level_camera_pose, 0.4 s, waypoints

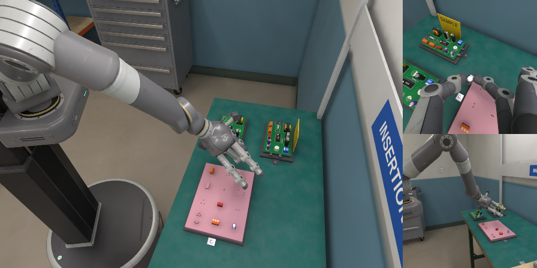R 113 696 569, 70 71 8, 15 -4 -99, 12, tips 0 -19 176, 30 114 166, 0 17 178, -30 124 157. Camera 811, -3 73 69, 100 4 0
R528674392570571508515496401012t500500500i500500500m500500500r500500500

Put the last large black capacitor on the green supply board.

R529673408567571478473495404000t500508497i500505496m500486494
